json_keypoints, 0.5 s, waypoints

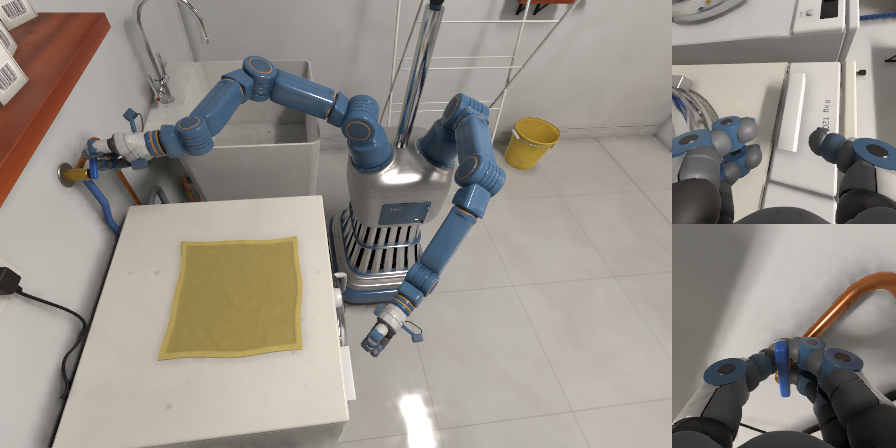R 297 -833 1074, 15 -98 -8, -51 -1 -86, 6, tips 0 -16 115, 16 12 116, -14 15 117. L 687 -237 764, 64 -71 -28, 21 -19 96, 43, tips 0 34 108, 15 -32 110, -15 -32 110. Camera 936 -390 1615, -59 10 -80, 12 99 4
{"right": {"points": [278.2, -715.3, 1083.9, 303.3, -833.3, 1085.1, 289.9, -833.5, 1062.8], "thumb": [0.0, -15.6, 115.4], "index": [15.5, 11.6, 115.9], "middle": [-14.4, 14.5, 117.2]}, "left": {"points": [609.4, -151.7, 797.6, 693.1, -243.3, 794.7, 680.0, -231.5, 734.0], "thumb": [0.0, 33.6, 108.3], "index": [15.2, -32.1, 109.8], "middle": [-15.2, -32.1, 109.8]}}

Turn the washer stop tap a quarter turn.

{"right": {"points": [268.2, -714.8, 1058.6, 290.7, -832.9, 1065.8, 287.7, -832.9, 1046.1], "thumb": [0.0, 3.1, 101.4], "index": [15.4, 1.5, 109.8], "middle": [-15.3, -1.4, 106.2]}, "left": {"points": [609.3, -151.8, 797.6, 693.0, -243.4, 794.5, 680.0, -231.6, 734.2], "thumb": [0.0, 33.4, 108.5], "index": [15.2, -31.6, 109.9], "middle": [-15.2, -31.6, 109.9]}}
